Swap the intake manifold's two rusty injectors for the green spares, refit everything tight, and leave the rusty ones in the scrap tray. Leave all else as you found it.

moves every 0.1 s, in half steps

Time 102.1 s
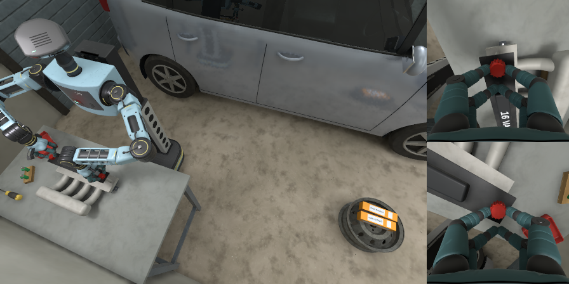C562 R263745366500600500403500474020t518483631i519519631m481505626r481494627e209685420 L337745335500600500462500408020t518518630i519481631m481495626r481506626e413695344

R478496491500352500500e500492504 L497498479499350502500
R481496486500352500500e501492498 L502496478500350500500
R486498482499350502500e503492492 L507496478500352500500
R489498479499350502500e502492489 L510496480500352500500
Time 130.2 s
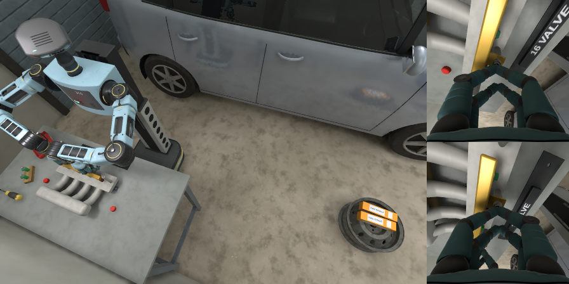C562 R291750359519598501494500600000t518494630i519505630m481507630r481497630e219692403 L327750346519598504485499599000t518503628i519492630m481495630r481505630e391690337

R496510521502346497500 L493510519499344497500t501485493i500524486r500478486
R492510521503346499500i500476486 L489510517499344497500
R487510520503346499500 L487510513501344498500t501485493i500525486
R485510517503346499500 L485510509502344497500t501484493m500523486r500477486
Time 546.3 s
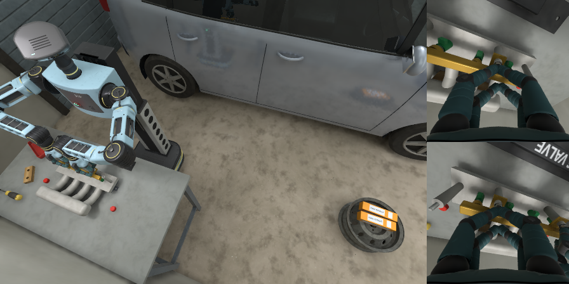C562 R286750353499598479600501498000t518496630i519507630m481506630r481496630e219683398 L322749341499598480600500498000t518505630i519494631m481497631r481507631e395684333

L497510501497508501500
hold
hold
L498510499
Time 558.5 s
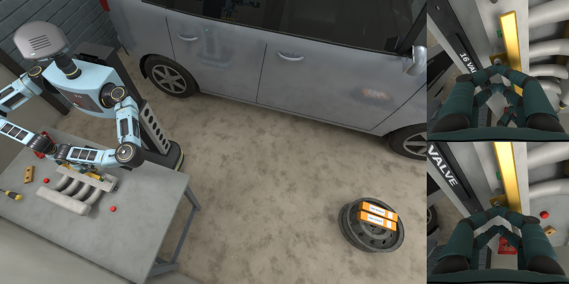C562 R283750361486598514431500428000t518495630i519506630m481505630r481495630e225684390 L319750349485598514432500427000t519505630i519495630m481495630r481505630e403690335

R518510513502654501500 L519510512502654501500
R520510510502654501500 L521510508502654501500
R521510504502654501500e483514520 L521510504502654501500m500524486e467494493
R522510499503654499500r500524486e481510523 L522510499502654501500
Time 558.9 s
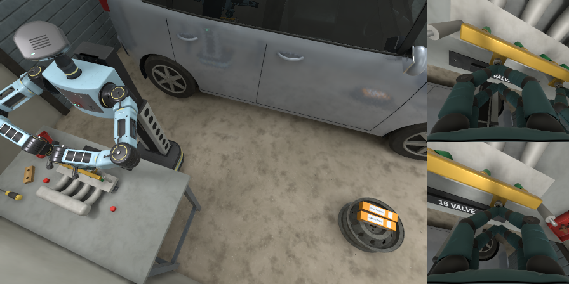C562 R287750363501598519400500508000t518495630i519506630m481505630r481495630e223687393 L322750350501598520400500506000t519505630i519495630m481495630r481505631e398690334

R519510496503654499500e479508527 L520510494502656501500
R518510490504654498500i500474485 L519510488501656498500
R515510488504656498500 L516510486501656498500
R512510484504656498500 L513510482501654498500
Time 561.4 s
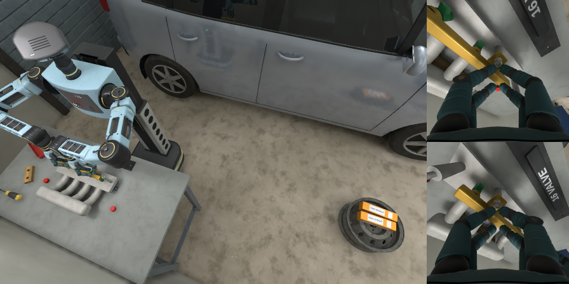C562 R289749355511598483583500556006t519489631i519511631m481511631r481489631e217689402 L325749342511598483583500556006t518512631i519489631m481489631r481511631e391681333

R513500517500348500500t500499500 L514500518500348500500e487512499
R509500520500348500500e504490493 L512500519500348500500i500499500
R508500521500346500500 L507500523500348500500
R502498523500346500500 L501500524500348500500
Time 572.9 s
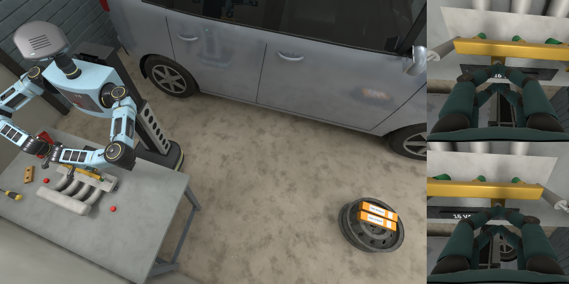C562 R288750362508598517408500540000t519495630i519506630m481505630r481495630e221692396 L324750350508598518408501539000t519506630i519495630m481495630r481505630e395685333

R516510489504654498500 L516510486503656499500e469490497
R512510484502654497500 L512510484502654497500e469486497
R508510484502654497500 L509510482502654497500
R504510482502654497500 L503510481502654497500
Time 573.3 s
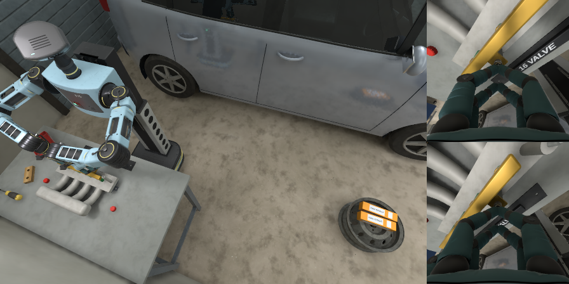C562 R291750359519598504473501596000t519495630i519505630m481505630r481495630e218693401 L327750347519598505472501596000t519505630i519495630m481495630r481505630e390682332

R500510481502656497500 L498510480502656497500
R495510482502656497500 L493510481501656498500
R490510482499654497500 L489510484499656497500
R485510486499654497500e503512499 L485510486499654497500
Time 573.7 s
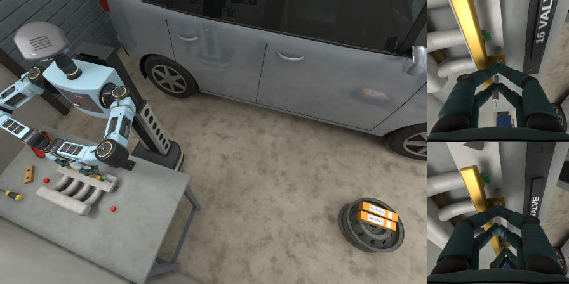C562 R290750355516598488557501582000t517495630i519506630m481505630r481495630e217695403 L326750343516598488557501582000t519506630i519495631m481495630r481505630e390680332

R483510489499654497500e507514493 L482510491499654497500
R479510496499656497500e513516487 L481510493499654497500
R479510499499630497500 L483510497499630497500
R487510501498582499500 L489510498497582498500
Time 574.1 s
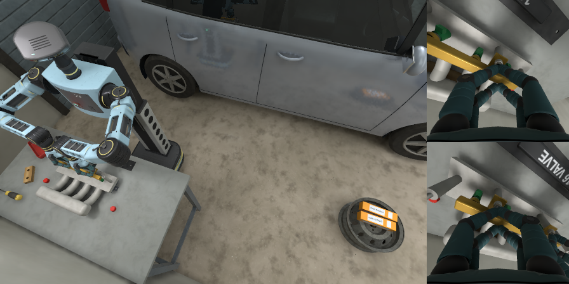C562 R287750354502598479599500510000t517495630i519505630m481505630r481495630e219697401 L323750341501598480599501511000t519506630i519495631m481495630r481505630e393677333

hold
hold
hold
hold
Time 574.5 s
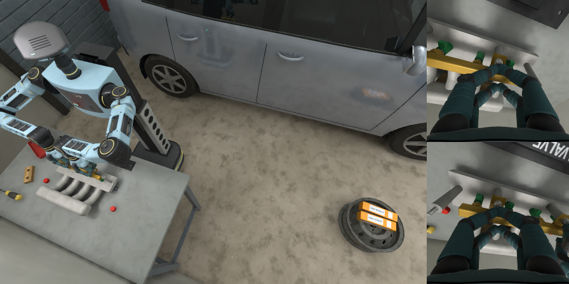C562 R286750353499598479600500494000t517495630i519505630m481505630r481495630e219697400 L322750341498598479600501495000t520506630i519495631m481495630r481505630e394677333

R498500503i500476486m500477486 L500500500i500525485
R501490503500494500500t501511495i500483491m500483491r500517491 L502492501501494498500t499489494i500518490m500518490r500483490
R507488504500452500500t501501498i500497497m500497497r500503497 L508490503500452500500t499499498i500504497m500504497r500497497
R513490506500404500500t501493500i500506500m500506500r500494500 L514490504498404499500t499506500i500494500m500494500r500507500e478496498
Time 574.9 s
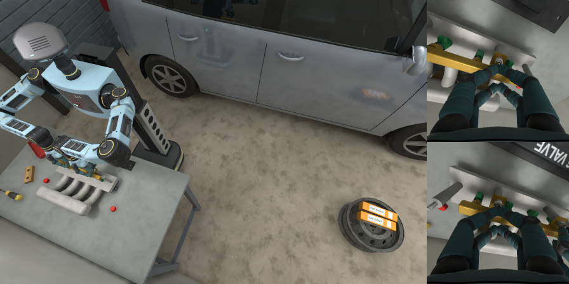C562 R287749353501598479600500508000t518494630i519506630m481506630r481494630e219697401 L322749340502598480600500509000t519507630i519495630m481494630r481506630e394677333

R518494509500368500500t501493501i500507501m500507501r500493501 L520494510498368499500t500506501i500492501m500493501r500507501
R519498512500354500500r500494501 L519498512498354499500t500505501i500493501
R517498515500350500500 L517500515500350500500
R515500517500348500500t500505500i500496500m500496500r500505500 L514500518500348500500t500496500i500505500m500504500r500495500
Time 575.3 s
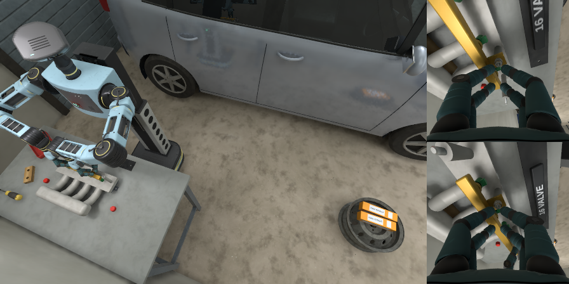C562 R290749356516598488561500579008t519488631i519512631m481512631r481488631e217695403 L326749343517598488560500580009t519513631i519488631m481488631r481512631e389678333

R511500521500348500500r500505500e501488494 L512500522500348500500i500505500m500505500
R507500523500346500500t500506500i500495500m500495500r500505500e507488485 L507500523500346500500i500506500m500505500r500494500
R502498523500346500500t500505500i500496500m500495500r500505500 L502500523498348499500t500496500i500505500m500505500r500495500e508512498
R498498522501346498500t500503499i500497499m500497499r500504499 L498500522500348500500t500499500i500501499m500501499r500499499e514510500
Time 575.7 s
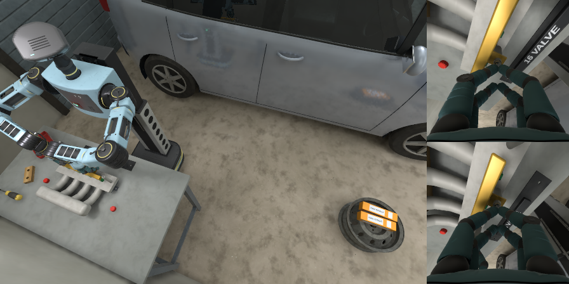C562 R291749359519598505477500597000t519494632i519508631m481507631r481493632e217693401 L326749346520598505476500597000t519507631i519493632m481493632r481507632e389681332

R493500522501348498500t500508496i500488495m500488495r500512495 L492500521500348500500t500495498i500508496m500508496r500492496e521508501
R490500520501348498500t500504498i500493497m500494497r500507497 L488500519500348500500t500489495i500517491m500517491r500483491e529510502
R485500517500348500500i500494498 L485500517500346500500t500489495i500518491m500518491r500482491e531508503
R483500513500346500500m500495498 L483500513500346500500t500496498i500508497m500508497r500492497
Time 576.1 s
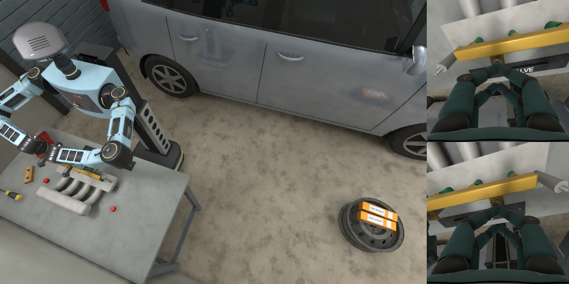C562 R288749362509598519410500544000t519495631i519507631m481506631r481494631e221692397 L324749349509598519410500543000t519506630i519495631m481494630r481505631e394682333

R481500507500346500500 L481500507500348500500t500499499i500504498m500504498r500496498
R479498503500356500500i500495498r500505498 L482500503500356500500i500504498m500504498
R486498500500396500500 L486500500500396500500
Rm500495498
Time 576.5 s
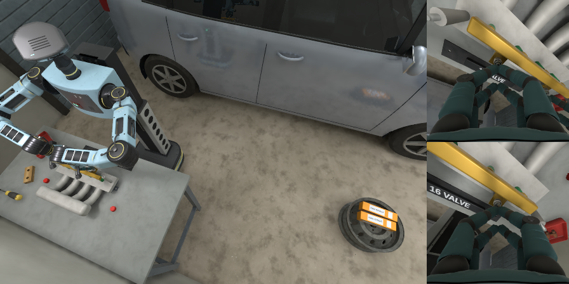C562 R285749363494598520404500471000t519495631i519507631m481507631r481494631e224690393 L321749350494598519405500470000t519507630i519495631m481493631r481506631e399683334

Rt500503499
Li500504498m500504498r500496498
Lt500498499
R501500503500500500500
Ri500496498r500504498
R501506503m500496498 L501504503
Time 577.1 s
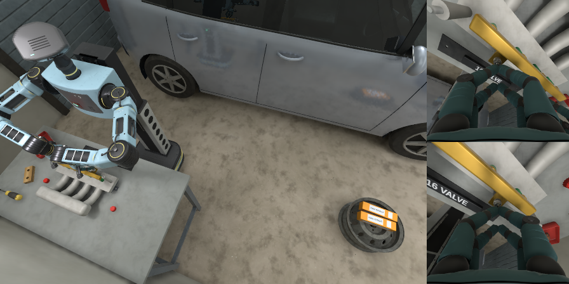C562 R285749363493598519406500467000t519494631i519507631m481507631r481494631e224690392 L320749350493598519406500466000t519507630i519495631m481493631r481506631e400683334

R501516503t500502499 L502514504
R505520503500526500500 L505518503500526500500
R511516505500572500500t500502498 L512514503500572500500i500503498
R515512502500616500500t500504498i500493497m500492496r500508496 L518510502500616500500t500495498i500507497m500508496r500492496
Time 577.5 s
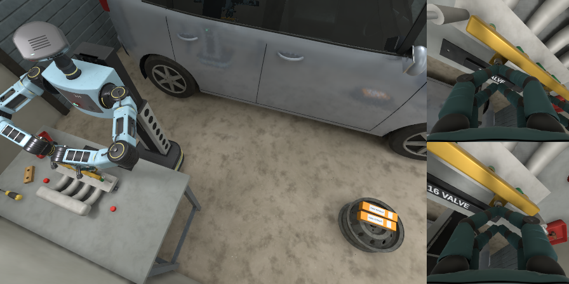C562 R286750363496598520402500480000t518495630i519506630m481507631r481494631e224691393 L321750350496598520402500480000t519507630i519496629m481493631r481506631e399684334

R520510498501642498500t500510494i500483491m500482490r500518490 L520508498500640500500t500490495i500515492m500517491r500483490e465496495
R520510494501650498500t501515492i500477486m500475485r500525485 L519508493501650498500t500485493i500523487m500524486r500476485e461492494
R519510488503654499500i500477486e479514529 L517508487501654498500
R515508483503654499500t501515492i500477487e479508529 L514508481501654498500r500476486
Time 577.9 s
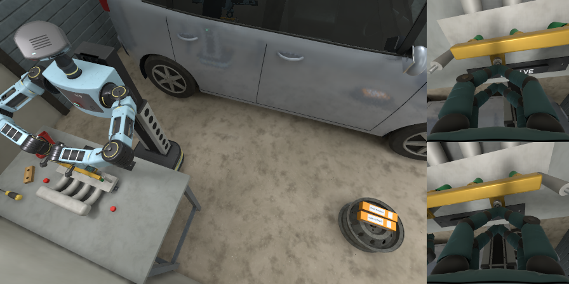C562 R289751363512598516419500559000t517496630i519505629m481505630r481495630e221694397 L325751350512598516419500558000t519505629i519496630m481495630r481505630e393683333

R509508478501654498500t501516492e483506527 L509508478501654498500m500523486
R503508476501654498500e483506527 L502506475501654498500t500486493i500523487m500524486
R497506475501654498500i500475486 L495506473501656498500
R492506476499656497500t501512494i500479489m500480489r500521488 L488506474501656498500
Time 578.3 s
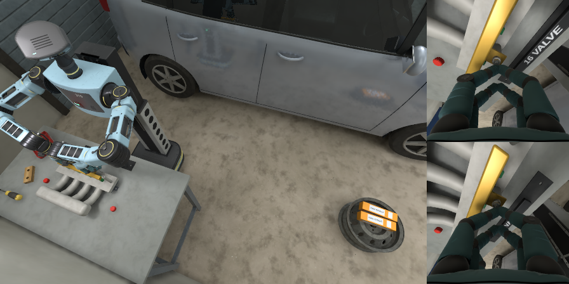C562 R292751359519598501494500600000t517497629i519506630m481505630r481495630e218694401 L328751346520598501493500600000t519506630i519497629m481495630r481505630e390680333

R486506477499656497500t502513494i500477488m500478488r500522488 L483506475500654500500
R481506481499654497500t502514493i500476486m500477487r500523486 L477506481500654500500
R476506485499654497500 L472506485498654499500
R472506492499654497500t502514492i500474485m500476485r500524485 L468506491498654499500
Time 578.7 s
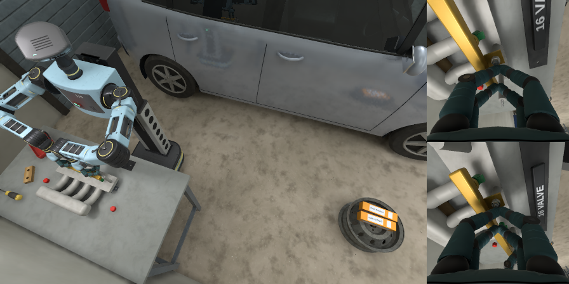C562 R291751354513598485574500568000t517498629i519507631m481505631r481495631e217696403 L327751341514598485573500568000t519508631i519499629m481495630r481505630e390678333

R469506497498654499500e514516485 L465504499498656499500
R470506502498628499500e515512483 L468504506498628499500t500485493i500516490m500520489r500479488
R479506508500582500500 L476504511500582500500t500492496i500506496m500510494r500489494
R486506510 Lt500497499i500498500m500502499r500497499
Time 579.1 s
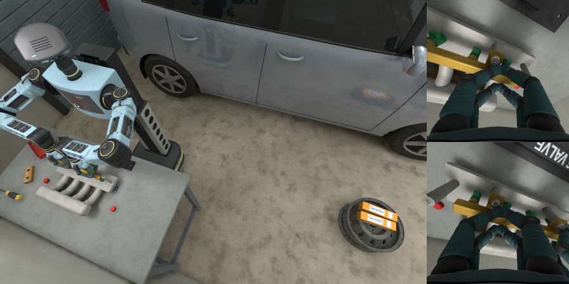C562 R287751352500598479600500500000t517498629i519508631m481505630r481495631e219698401 L323751339500598479600500501000t519509631i519500628m481494630r481505630e393676333

Rt502510495i500478487m500480488r500520488 Lt500497499
Rt501504498i500487493m500489494r500511494 Lt500497499i500497501r500497499
Rt501498501i500495498m500497498r500503498 L495504516r500497498
Ri500495498m500498498r500503498 Lm500503498
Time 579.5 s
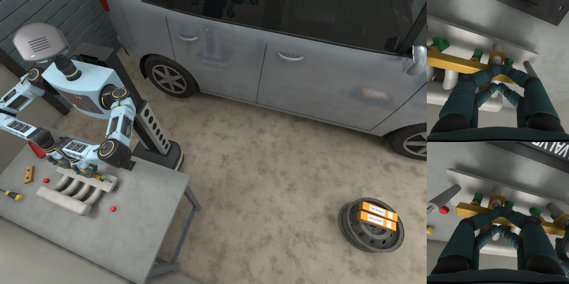C562 R287751352499598479600500494000t516498629i519509631m481506630r481494631e219698401 L322751339499598479600500495000t519511631i519499628m481493631r481506631e394676333

R495504511t502500499i500491496m500494496r500507496 L497494517502496501500i500497500
R495500511t501502498i500487493m500489494r500511494 L498484518502486504500t500497499i500496501
R496494514500498500500t501495500i500496496m500497497r500502497 L501470524504460509500t500504500i500490502m500496500r500504500
R499488516500494500500t501481503i500512501m500514501r500486501 L507462530506432513500t500515501i500480502m500484501r500516501e512488503
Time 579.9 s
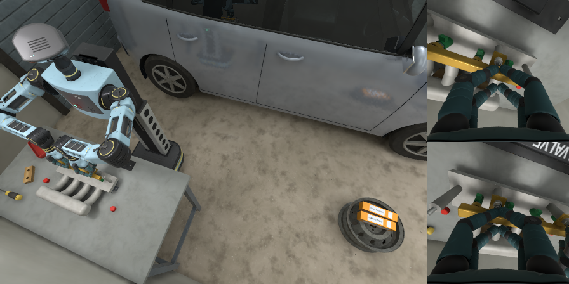C562 R286751354499598480600500494000t517494629i519506629m481507629r481494630e219698401 L322748341499598480600503508004t519512631i519492630m481491630r481508630e394676333

R504482519501488503500t501473502i500524501m500525501r500475501 L516468531505402518500t500521501i500475502m500477501r500524501
R510480518502482504500m500523502r500476502 L521482530508384521500t500517500i500480501
R514480523506472506500t501488500i500515501r500485501 L526492530508372524500t500508499
R518480532507464507500t501497500i500506500m500506500r500494500 L528498534509368522500i500496500
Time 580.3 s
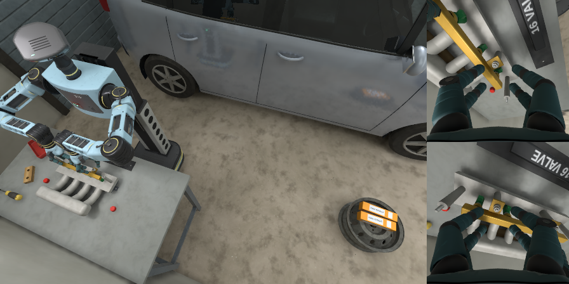C562 R287747357499598481600502506044t518469631i519530631m481530631r481470632e219697400 L326745346499599483572513568044t519531631i519470631m481471631r481529631e397676334

R522484544507456507500m500502500 L529500540508366521500m500499500r500501500
R524488553509452508500i500500499 L528500541509366520500
R525494558509448508500t500501500i500499500m500499500r500501500 L527500543507366519500t500499500e519516503
R527500559510444506500e506492490 L527502540508366517500i500501500e516512501
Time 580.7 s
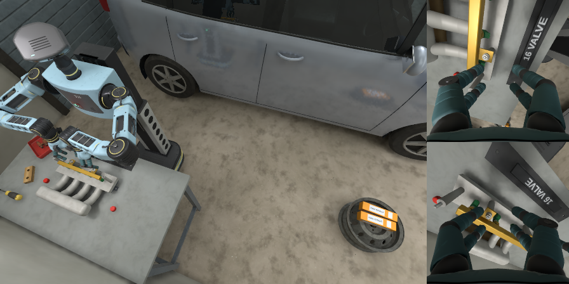C562 R291745366499599485594506534044t518470631i519530631m481530631r481470631e220696399 L330745353499599486502514599044t519530631i519470631m481470631r481530631e401679334

R526508556510444506500 L528504539507366516500
R525516554510444506500t500501500 L527508536508366514500t500499500m500501500r500499500
R524524553511444505500i500499500m500499500 L524512537508364514500
R521532549511446505500t500501500 L524516534509364513500
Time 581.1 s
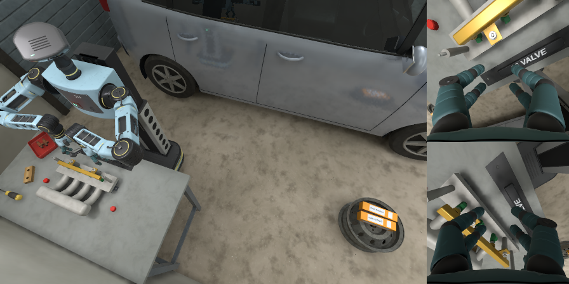C562 R295748375499600491577506563043t518470631i519529631m481530631r481471631e221696397 L335746359499600490431507572043t519529631i519470631m481471631r481529631e404682335

R520542543510448504500 L522522533507364511500
R517550537508450503500 L521528530508366510500
R514558530509452501500 L518536528506366509500e513534506
R509562522507456500500 L517542525507366507500e514538509
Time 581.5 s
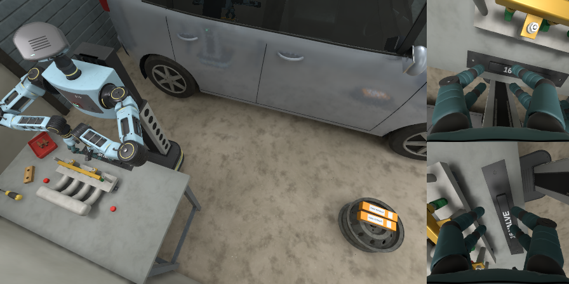C562 R298757381500600496556503583042t518471631i519529631m481529631r481471631e223699396 L338751364499600494400499502042t519529631i519470631m481471631r481529631e407687336

R507562519507462500500 L514552523506364506500e509542508
R504560512504468500500 L512560519507364504500
R504552509504474500500 L509570515507366504500
R501542506503480499500 L508574510507372504500
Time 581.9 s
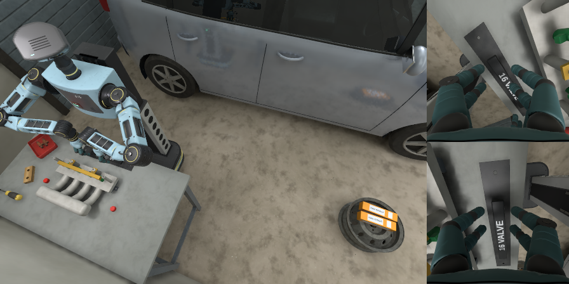C562 R298767382500600499539501592042t518471631i519529631m481529631r481471631e224703397 L340762367500600498428498431042t519529631i519470631m481471631r481529631e409695338

R502530504503486499500 L505566508505394503500
R501522503500492500500 L504552505503420499500
R501512503500496500500 L502532504503454499500
L501516503500478500500
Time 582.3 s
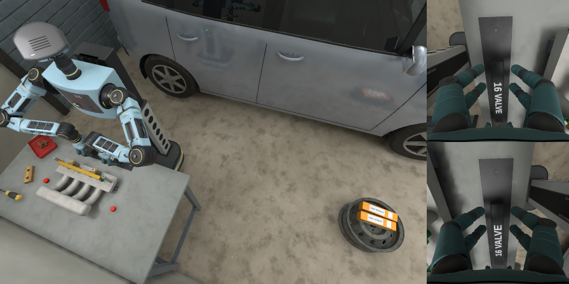C562 R299770383500600500534500594042t518471631i519529631m481529631r481471631e225704397 L340770368500600500464500407042t519529631i519470631m481471631r481529631e410703341

hold
hold
hold
hold
R500516500500498500500 L501516503500500500500
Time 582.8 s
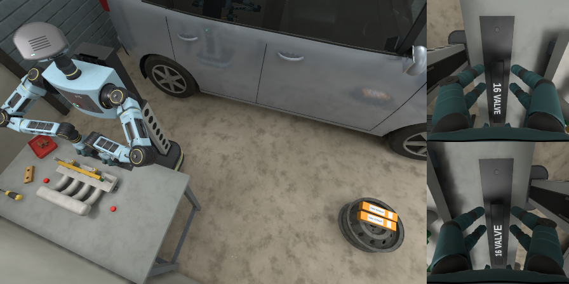C562 R299771383500600500534500594042t518471631i519529631m481529631r481471631e225704397 L340771368500600500466500406042t519529631i519470631m481471631r481529631e411703341

R500534500 L500532504
R500546500 L501544506
R501544503t500506500i500494500m500494500r500507500 L501542503500498500500t500494500i500506500m500506500r500494500e493512503
R501530503t500512500i500488500m500488500r500513500 L501530503t500488500i500512500m500512500r500488500
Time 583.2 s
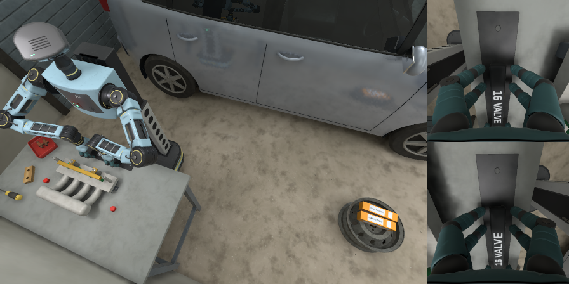C562 R299778382500600501534500594036t518474631i519527631m481527631r481474631e225707397 L340777368500600500467500406037t519526631i519473631m481473631r481526631e410706342

Rt500512500i500488500m500488500r500513500 Lt500488500i500513500m500512500r500487500
Rt500503500i500495499m500495499r500505499 L501504503500500500500t500497499i500505499m500505499r500495499
Rt500508497i500486495m500486495r500513495 Lt500493497i500513495m500514495r500487495
Rt500516493i500474488m500474488r500525488 Lt500485493i500525488m500525488r500476488
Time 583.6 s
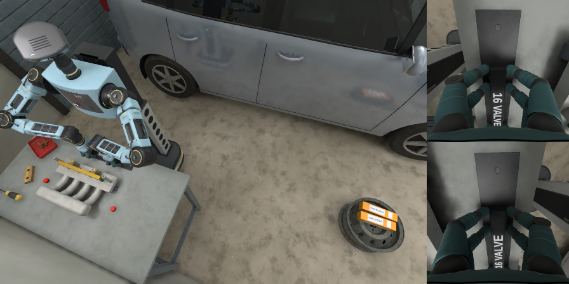C562 R299779383500600500533500594025t518480631i519521631m481521631r481480631e226708398 L340779368500600500467500406025t519521631i519479631m481479631r481520631e409706342

Rt500520491i500469485m500469485r500531484 Lt500480492i500531485m500531485r500470485
Lt500481492i500529485m500530485
Li500529486
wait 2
R496486502 L497484501
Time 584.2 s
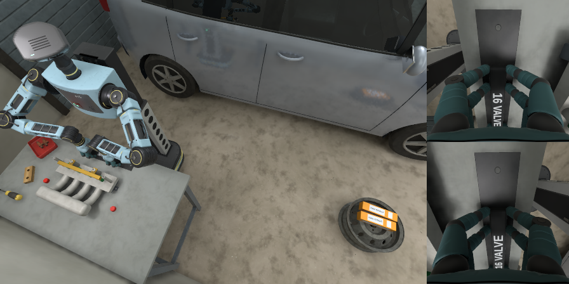C562 R299779382500600500534500594023t518481630i519520631m481520631r481481631e226708398 L340779368500600500467500406024t519520630i519480631m481480631r481520631e410706342

R490466501 L491466499
R478434501e474458507 L478432498
R467404500 L466402498500502500500
R465376499 L463376498
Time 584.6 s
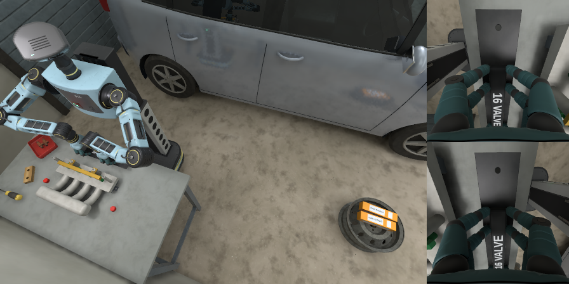C562 R295767382500600500534500594023t518481630i519520631m481520631r481481631e222702399 L336767367500600500466500406023t519520630i519480631m481480631r481520631e407703340

R469360497500502500500 L468360494
R475358484 L474358481
R477366465 L478366463
R472394433 L472394433
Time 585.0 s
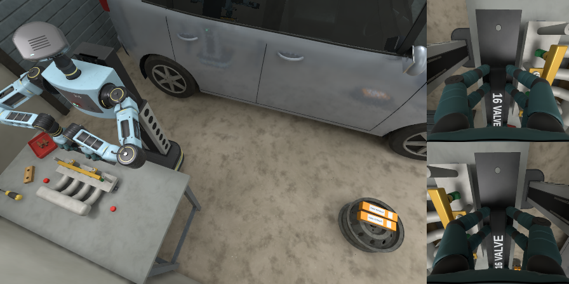C562 R290744378500600500535500594023t518481630i519520631m481520631r481481631e218691401 L332744363500600500466500406023t519520630i519480631m481480631r481520631e403694336

R464426404 L464426404
R457464388 L457464388e485470493
R458492391e509488486 L459492389e484486495
R468512416 L468510416
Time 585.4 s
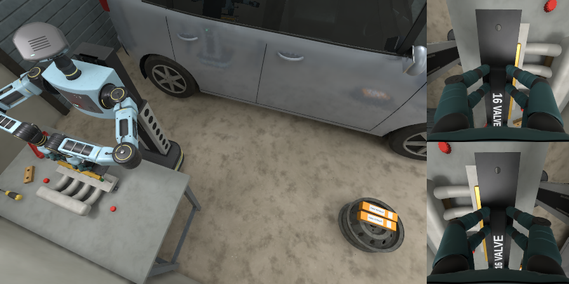C562 R284738360501600501535499594023t518481630i519520631m481520631r481481631e218687399 L325738345500600501465501406023t519520630i519480631m481480631r481520631e401689334

R479518447 L479518447
R490516475 L492516476
hold
hold
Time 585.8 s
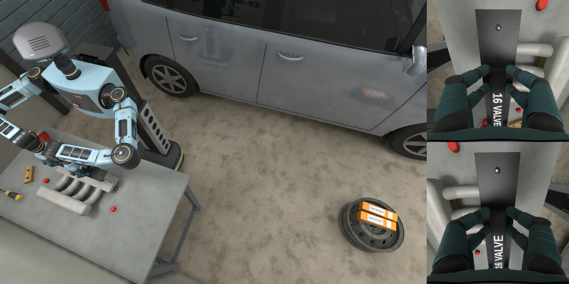C562 R282741355500600501535499594023t518481630i519520631m481520631r481481631e219687398 L323740340500600500466500406023t519520630i519480631m481480631r481520631e399690334

hold
hold
R500502500 L500502500
R500506500 L500506500
R500510500 L500510500
